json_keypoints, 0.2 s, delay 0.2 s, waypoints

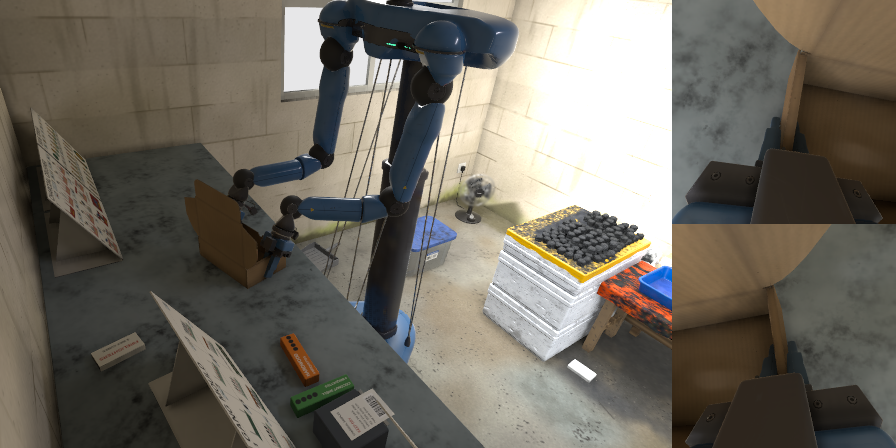R 548 -193 872, 53 11 -84, 21 -98 0, 13. L 493 40 863, 48 11 -87, 21 -98 0, 13. Base. Camera 1039 1021 1739, -55 -66 -52, -80 60 8
{"right": {"points": [484.2, -207.0, 973.2, 544.3, -177.4, 872.3, 551.2, -209.3, 872.3]}, "left": {"points": [435.4, 27.2, 966.9, 496.8, 23.9, 862.5, 489.8, 56.4, 862.7]}, "base": [0.0, 0.0, 0.000]}

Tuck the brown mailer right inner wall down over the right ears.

{"right": {"points": [487.0, -206.1, 950.1, 545.9, -178.0, 848.4, 552.1, -205.6, 848.3]}, "left": {"points": [434.6, 26.5, 956.6, 498.3, 29.6, 854.4, 494.1, 49.1, 854.4]}, "base": [0.1, -0.2, 0.000]}
